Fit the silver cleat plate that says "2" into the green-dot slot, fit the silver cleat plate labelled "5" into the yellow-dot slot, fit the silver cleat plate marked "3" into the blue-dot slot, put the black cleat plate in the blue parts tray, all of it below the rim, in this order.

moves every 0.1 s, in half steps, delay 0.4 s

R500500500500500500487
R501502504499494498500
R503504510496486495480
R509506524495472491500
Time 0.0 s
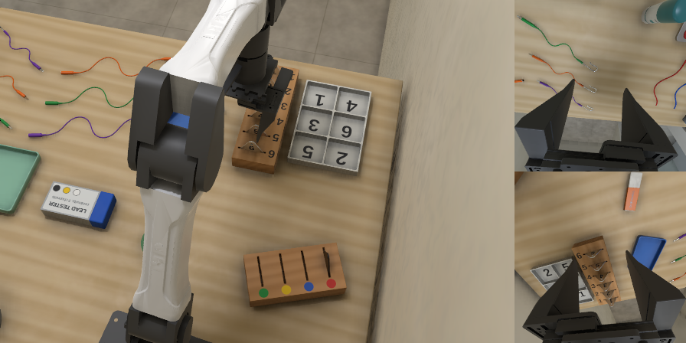C560 R493697379499600498405500532075 L353698427500600499405500533075

R513506536495456487487
R518508549492438483500
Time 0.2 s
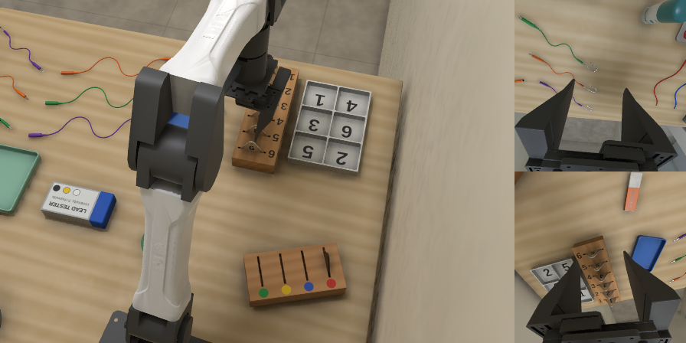C560 R493697379499600498405500532062 L353698427500600499405500533075

R524510560490424477486
R527512570487412474500
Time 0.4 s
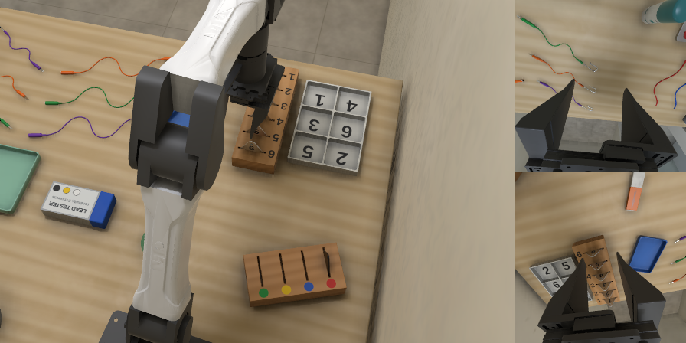C560 R493697380501600497404501528048 L353698427500600499405500533075

R530512573482404471500
R529512576475402471500
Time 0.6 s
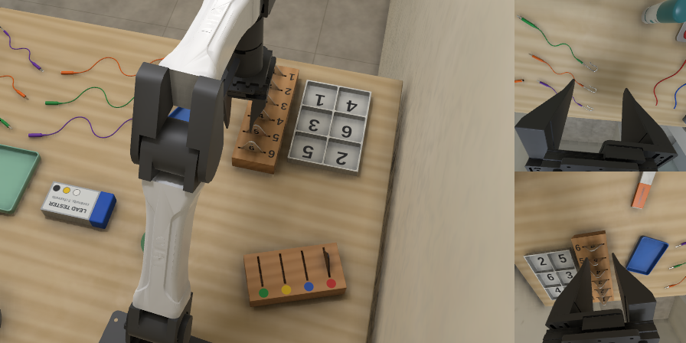C560 R495698384505600497401506515035 L353698427500600499405500533075

R529514576469402471500
R529514576467404470500
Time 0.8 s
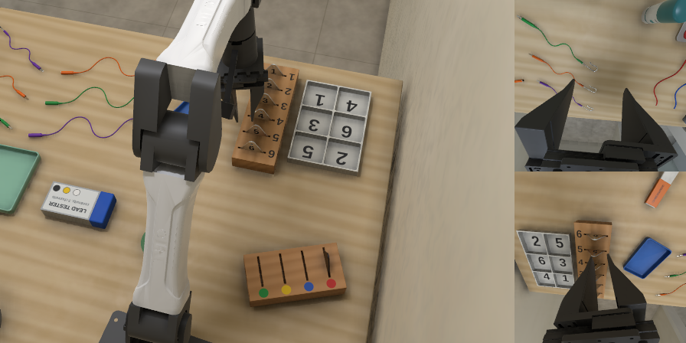C560 R497699389513599496401513492021 L353698427500600499405500533075

R527514570462410471500
R525512567462420474500
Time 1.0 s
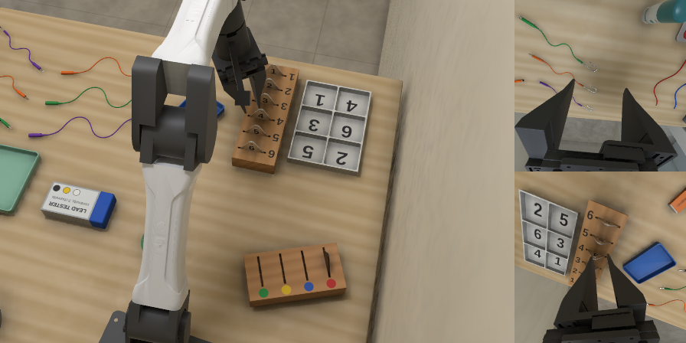C560 R500700396523597497409521463021 L353698427500600499405500533075

R523514561464432477500
R517516548469446483500
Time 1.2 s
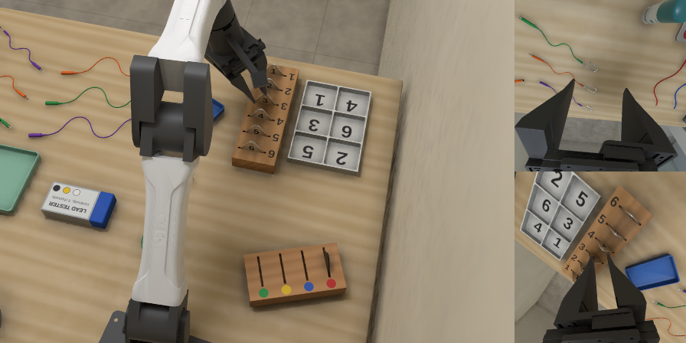C560 R502701403533594497426524437021 L353698427500600499405500533075

R512516531475462487500
R506512518484476492500
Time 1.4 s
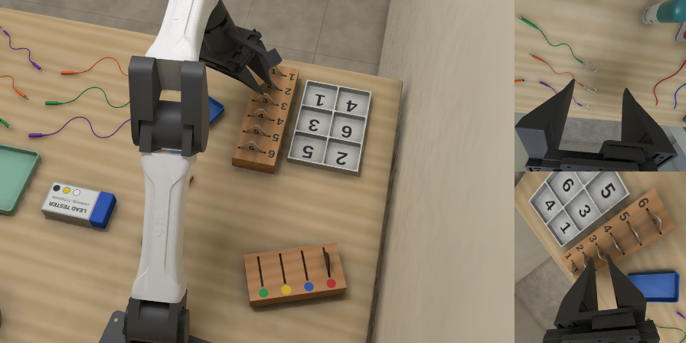C560 R505702409541591497447522418021 L353698427500600499405500533075

R501510507
R498510504494496499500
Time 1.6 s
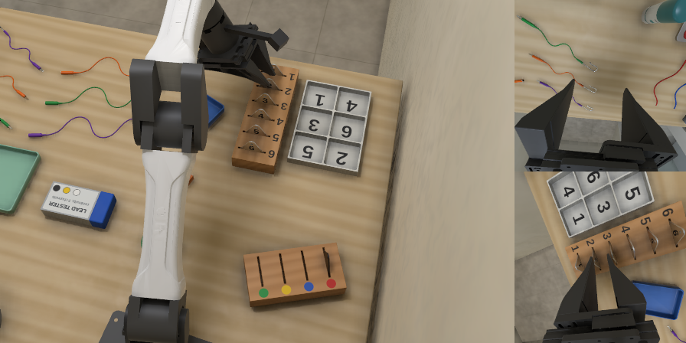C560 R507703414548588498465516408021 L353698427500600499405500533075

R497510500
hold
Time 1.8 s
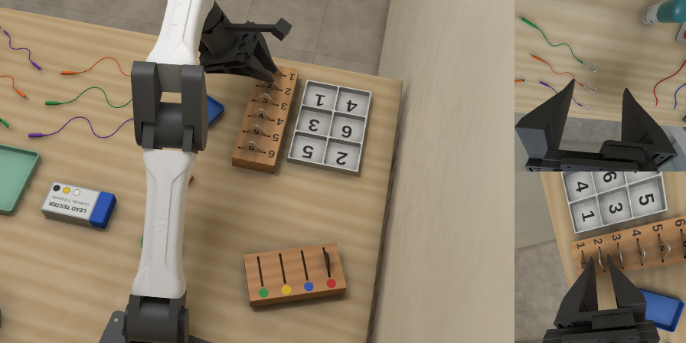C560 R508704417550586497474512404021 L353698427500600499405500533075

hold
R496510498494500499500
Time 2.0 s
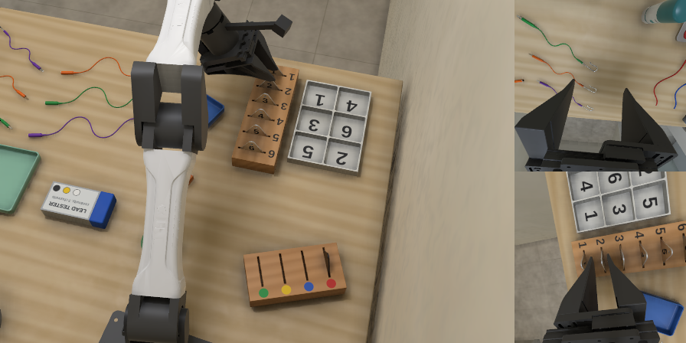C560 R508704418552586498478510403021 L353698427500600499405500533075

R494518499
R495528497492502499500
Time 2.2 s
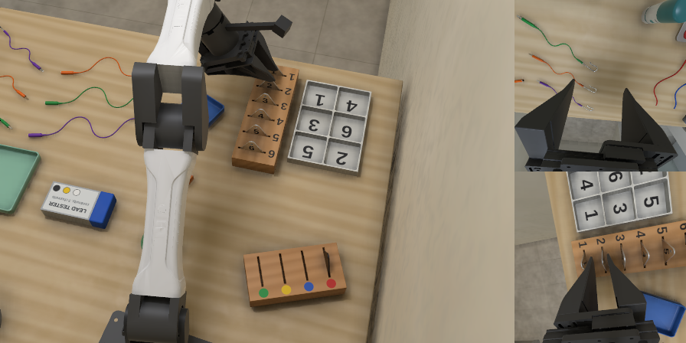C560 R508705418552586497478510403021 L353698427500600499405500533075

R497532492
R497532492492502499500
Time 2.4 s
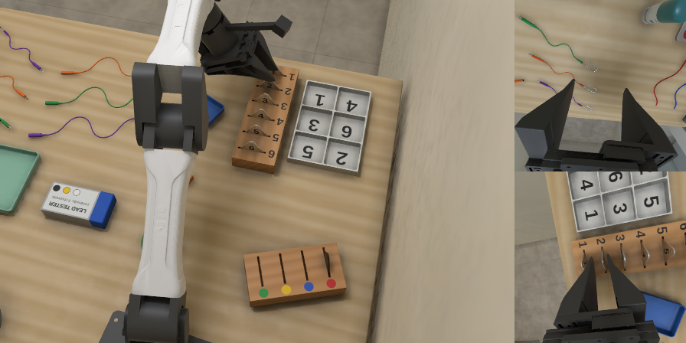C560 R508705418552586497478510403021 L353698427500600499405500533075

R498530494493502501500
R498526494
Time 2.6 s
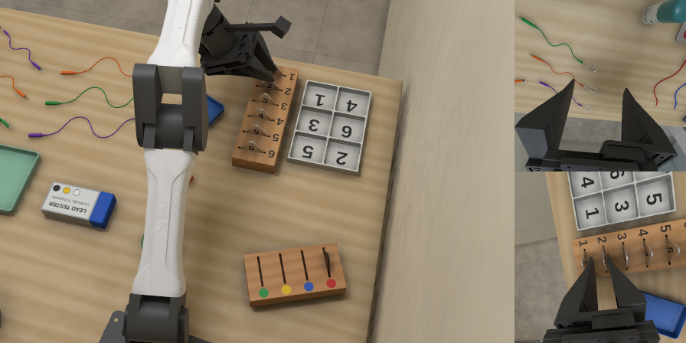C560 R508707419552585497478510403021 L353698427500600499405500533075

hold
R498508497497500500478
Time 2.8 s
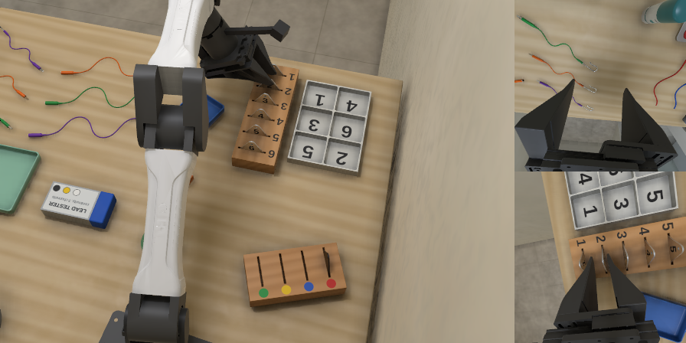C560 R507709418552585496478509403021 L353698427500600499405500533075

hold
hold
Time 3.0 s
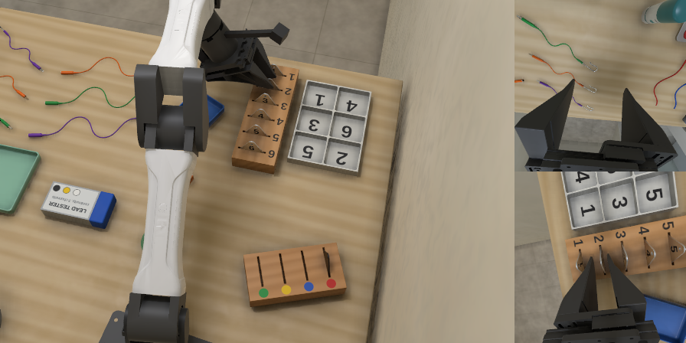C560 R508711418552585494477507403021 L353698427500600499405500533075

hold
hold
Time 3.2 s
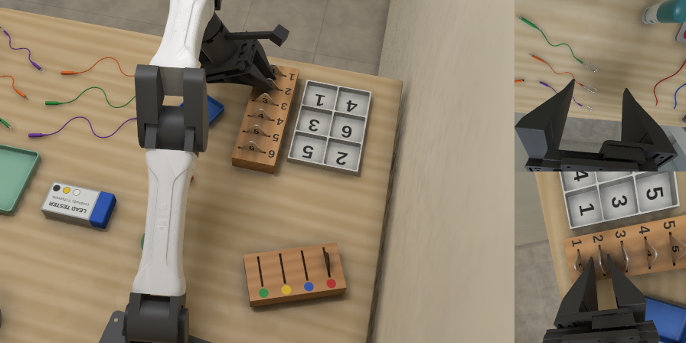C560 R507712418552585494477507403021 L353698427500600499405500533075

hold
R497488500500498500500
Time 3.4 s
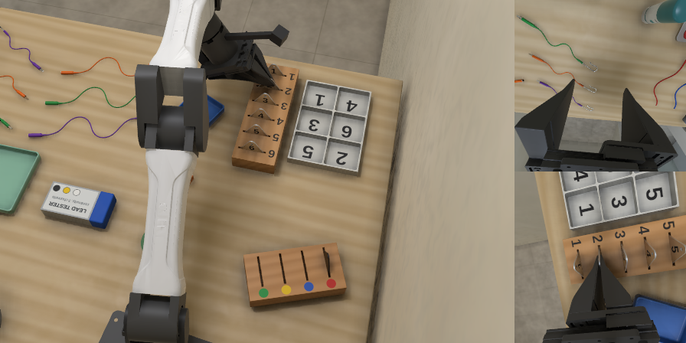C560 R507712418552585494477507403001 L353698427500600499405500533075

R498468501503496500500
R499448498504496499500
R498432494506494498500
R501420479507500499500
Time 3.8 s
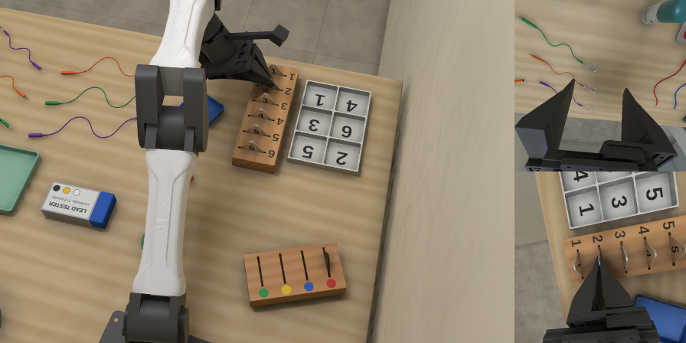C560 R507712418552585493477507403001 L353698427500600499405500533075

R502420458508508501500
R498442433505518503500
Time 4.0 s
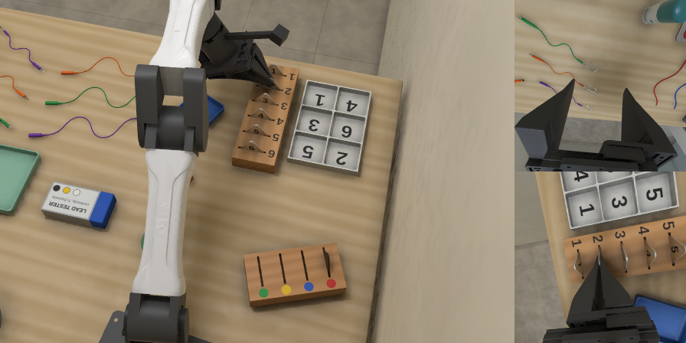C560 R508711418552585494477507403001 L353698427500600499405500533075

R496474407499530506500
R497494383499542508500
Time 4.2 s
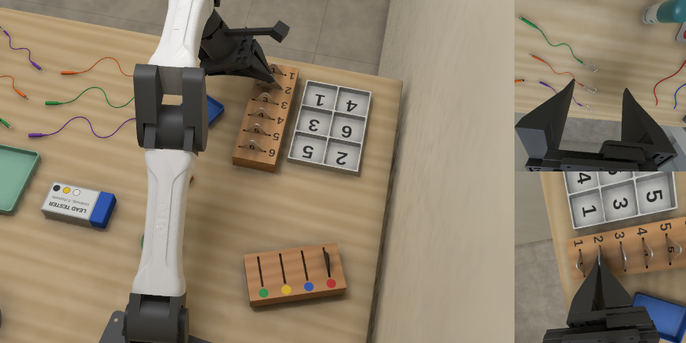C560 R507708418552585496478508403001 L353698427500600499405500533075

R496506366499552508500
R497508350501558507500
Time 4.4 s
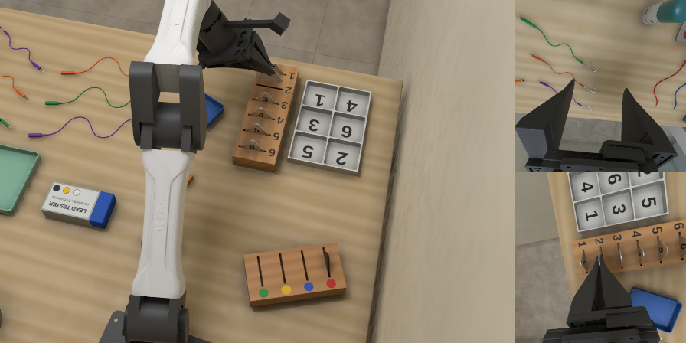C560 R508701416552585498477512403001 L353698427500600499405500533075

R496510346501562507500
R491512337499566506500
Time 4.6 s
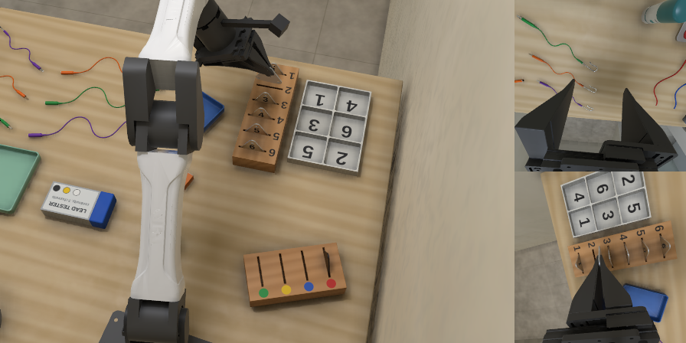C560 R507698409550586494470511405001 L353698427500600499405500533075

R490514335501566504500
R489518333500566503500
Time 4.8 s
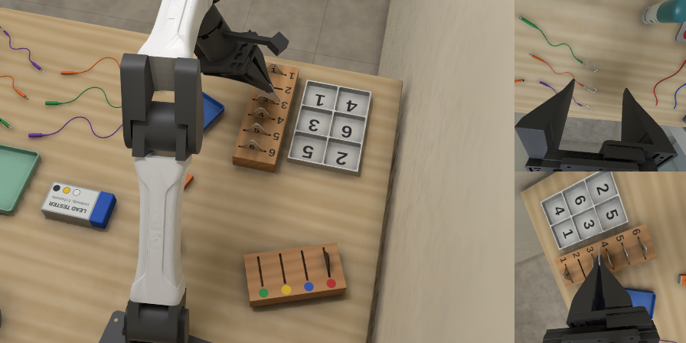C560 R507698398546587486456509411001 L353698427500600499405500533075

R490516335500564500500
R489516341498562501500
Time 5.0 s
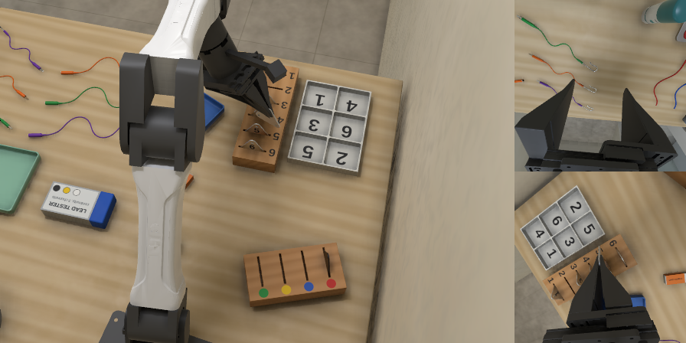C560 R507699384541588478441507420001 L353698427500600499405500533075

R490514348497558500500
R490516368497550500500
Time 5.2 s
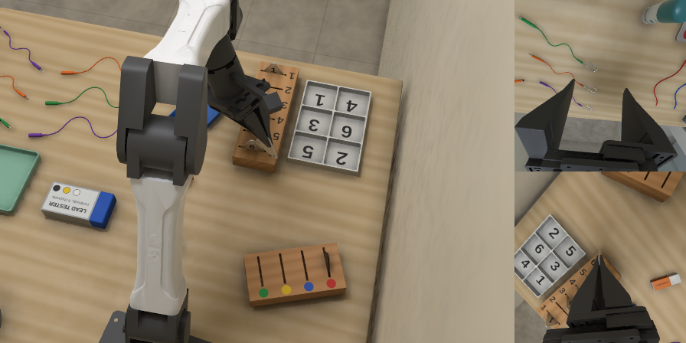C560 R506700371535589470426506433001 L353698427500600499405500533075

R490518391499542498500
R491522418499532498500
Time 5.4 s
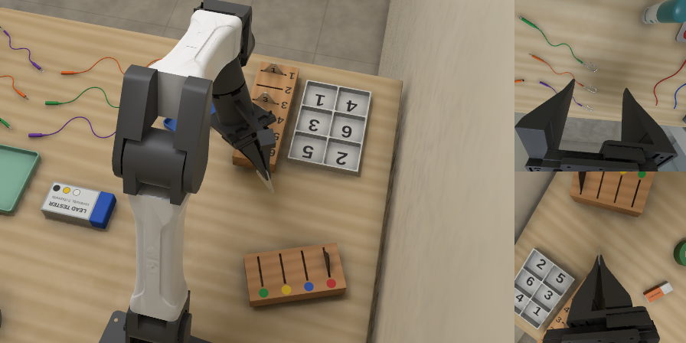C560 R506701357528589464415506448001 L353698427500600499405500533075

R494522444499522498500
R495520468
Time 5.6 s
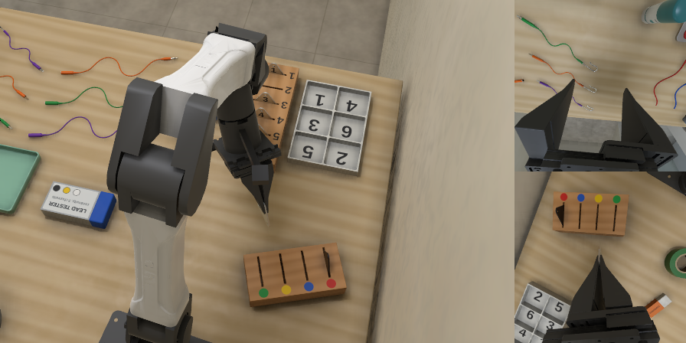C560 R505703343521588458407505464001 L353698427500600499405500533075

R496516482498506501500
R497512492
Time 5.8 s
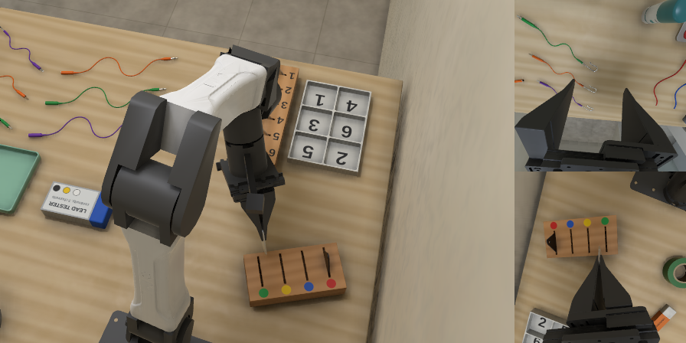C560 R505704333516588455403505476001 L353698427500600499405500533075

R499510496
hold
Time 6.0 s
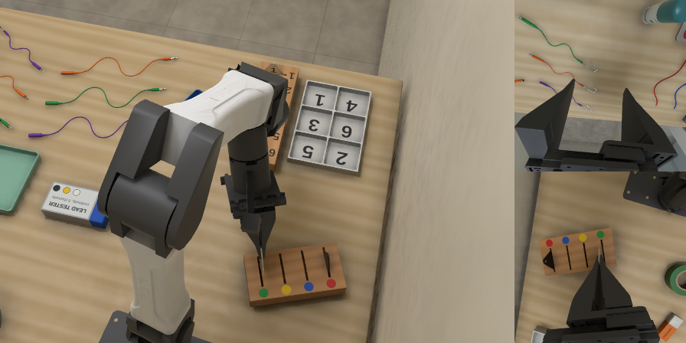C560 R504706328513587453402506483001 L353698427500600499405500533075

hold
hold
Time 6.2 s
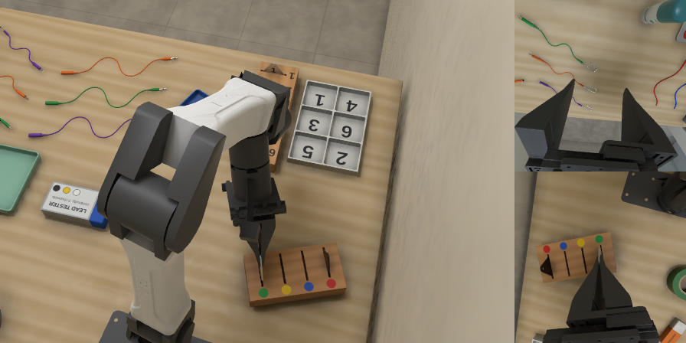C560 R504708326512587453401505485001 L353698427500600499405500533075

R500508497
R501514494497500500500
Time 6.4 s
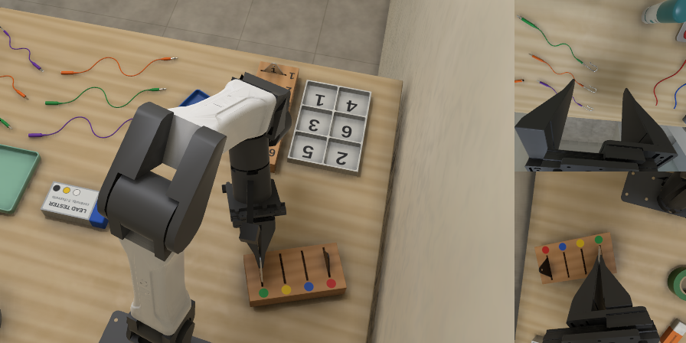C560 R504708326512587453401506485001 L353698427500600499405500533075

R499518496
R500518497
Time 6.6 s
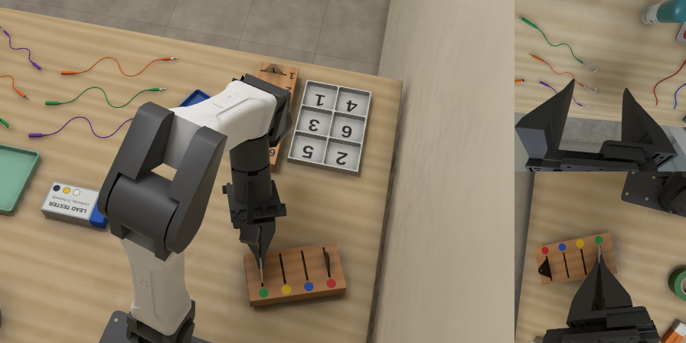C560 R504708326512587453401506485001 L353698427500600499405500533075

R502518499
R500520500
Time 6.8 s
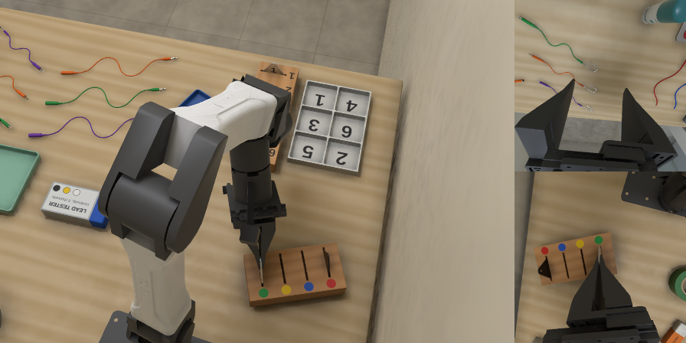C560 R504709326512587453401506486001 L353698427500600499405500533075

R500520497
R500520497
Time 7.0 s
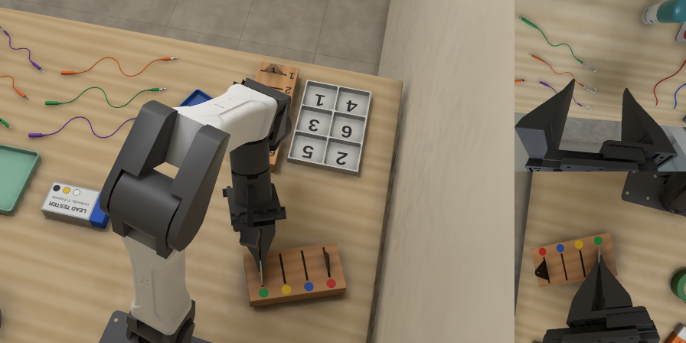C560 R504711325512587452401505485001 L353698427500600499405500533075

hold
R500508497
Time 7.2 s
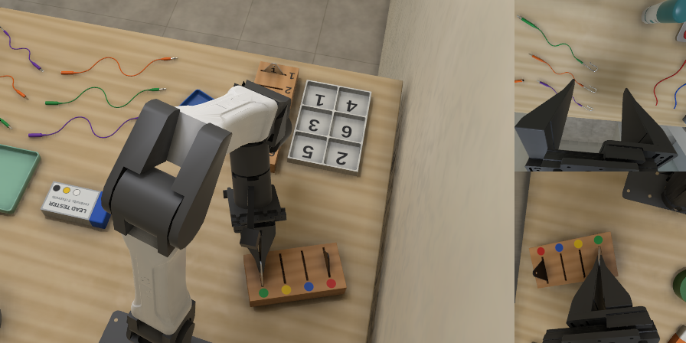C560 R504712325512587452401506485001 L353698427500600499405500533075

hold
hold
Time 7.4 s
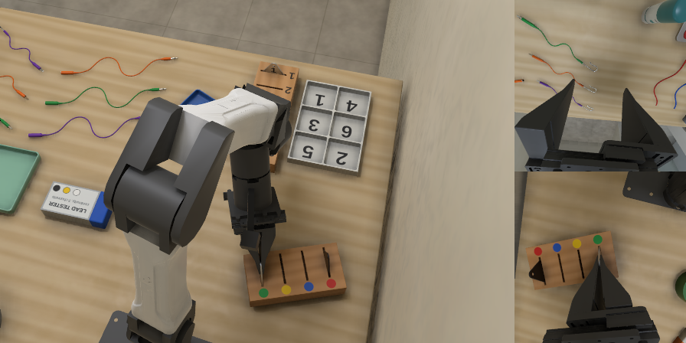C560 R504714325512587452401506485001 L353698427500600499405500533075

R500500500500500500521
R500496500
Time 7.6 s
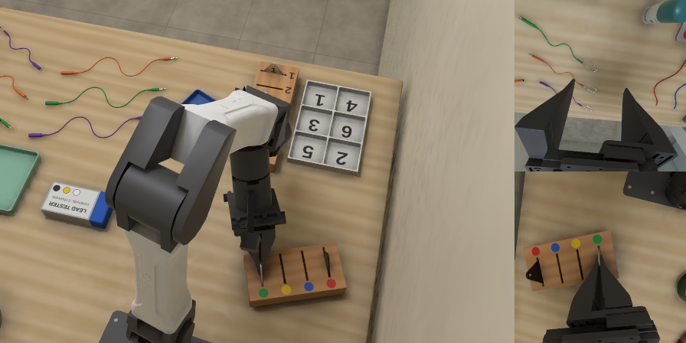C560 R504715325512587452401506485001 L353698427500600499405500533075

R502486499
R503478500
R502466503502500499500
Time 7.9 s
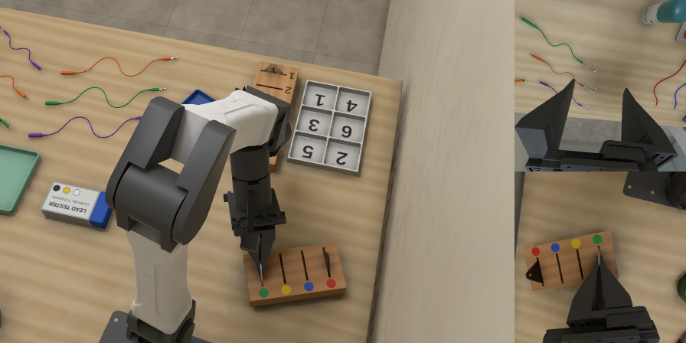C560 R504715325512587452401506485001 L353698427500600499405500533075

R501458507502498499500
R500460523502488499500
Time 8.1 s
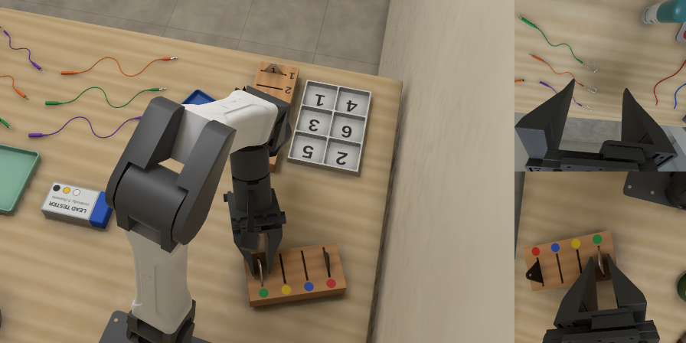C560 R504714325512587452401505485022 L353698427500600499405500533075

R500468548501472502500
R499478590503452500500
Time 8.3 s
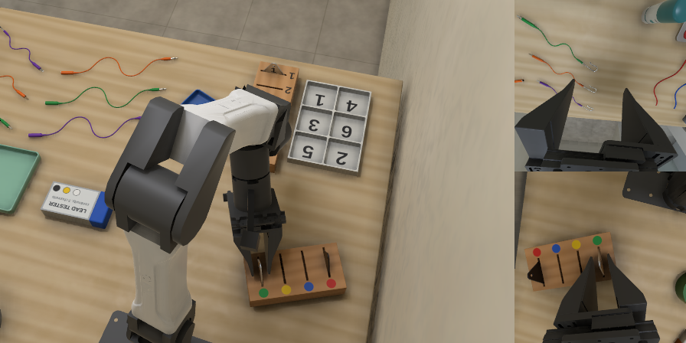C560 R504713325512587452401505485022 L353698427500600499405500533075

R498488626504436502500
R493494656503422500500
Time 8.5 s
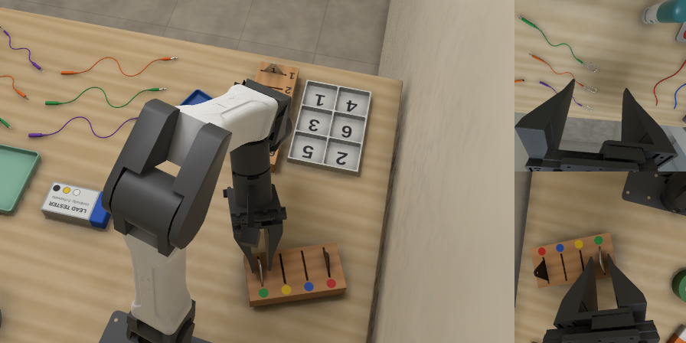C560 R504710326512587452401505485022 L353698427500600499405500533075

R489494671502412499500
R490492681500406497500
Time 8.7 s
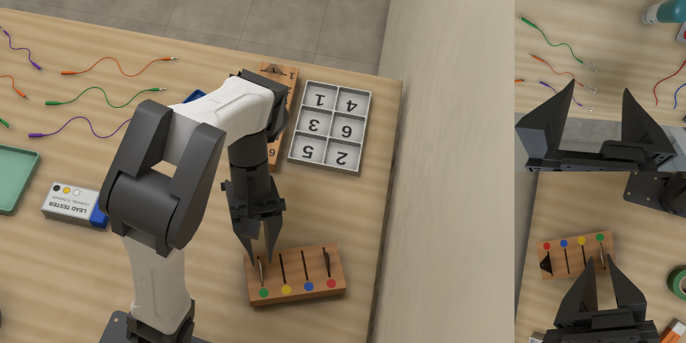C560 R504707329515587453402505479022 L353698427500600499405500533075

R492494681498406497500
R494496670495414494500
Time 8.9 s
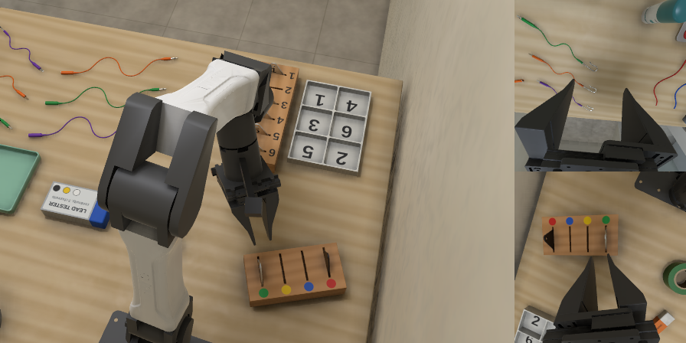C560 R504706339523588458407506462022 L353698427500600499405500533075

R493500650494424492500
R496502618497440492500
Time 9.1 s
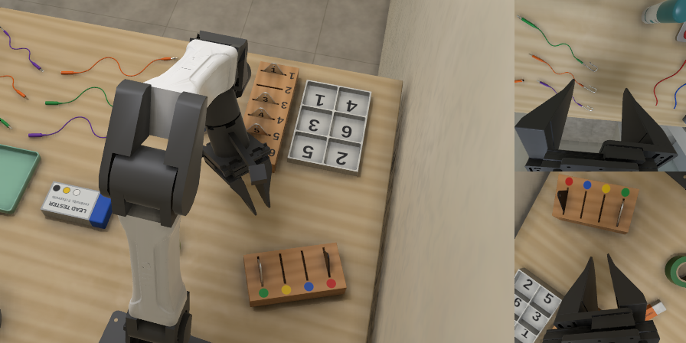C560 R503705353532588465419506441022 L353698427500600499405500533075

R497502584496456495500
R499506547498476497500
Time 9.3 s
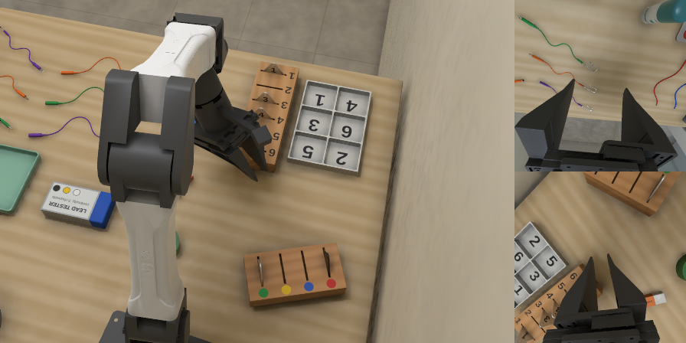C560 R502705368541588476439507421022 L353698427500600499405500533075

R499508521496488498500
R498508507
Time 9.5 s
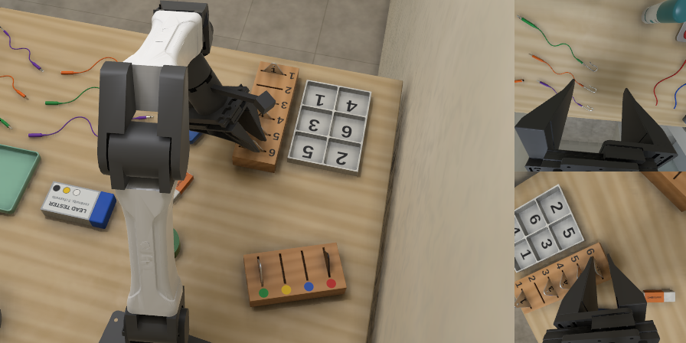C560 R502705382548587485459507409022 L353698427500600499405500533075

hold
hold
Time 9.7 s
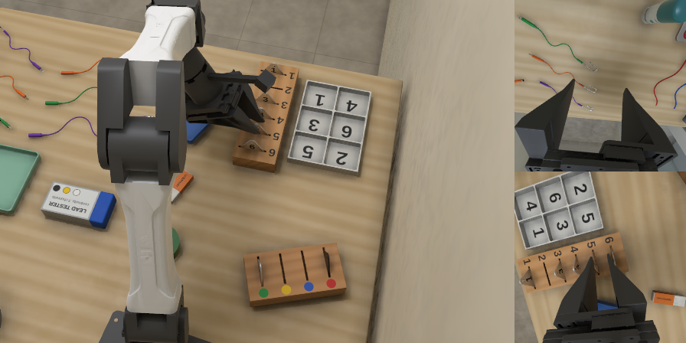C560 R502705390551586492473506404022 L353698427500600499405500533075

hold
R500510503500500500500
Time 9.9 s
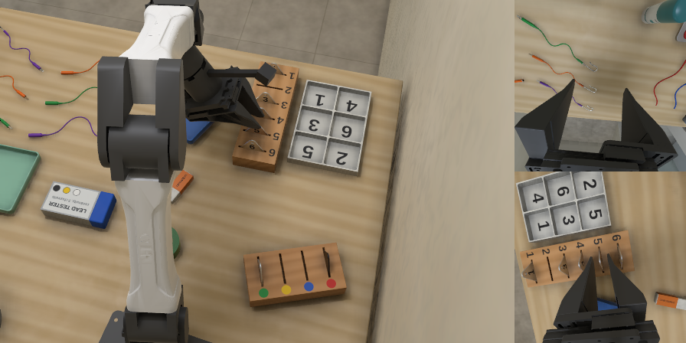C560 R502705392552585493477505403022 L353698427500600499405500533075

R500520503501502502500
R500528503
